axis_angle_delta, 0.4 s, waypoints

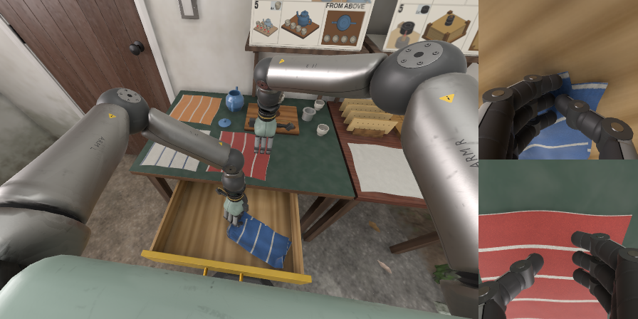R 619 -21 861, 0 0 -100, -100 -1 0, 30, tips 0 -25 145, 23 22 146, 0 23 147, -23 23 146. L 382 48 674, -17 -8 -98, 83 -55 -10, 0, tips 0 5 142, 23 -6 143, 0 -11 146, -23 -7 145. Base. Camera 130 10 1376, 62 8 -78, 13 -99 0

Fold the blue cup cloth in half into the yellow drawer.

right position: 0.0 0.0 0.0; gripper: 3.0; thumb: 0.0 0.0 -0.1; index: 0.0 0.0 0.0; middle: 0.0 0.0 0.0; ring: 0.0 0.0 0.0
left position: 0.0 0.1 0.2; rotation: -0.84 0.54 0.06 0.3; gripper: 1.2; thumb: 0.0 1.2 0.4; index: 0.0 -1.5 0.6; middle: 0.0 -0.3 0.2; ring: 0.0 -0.6 0.1
base: 0.0 0.0 0.0
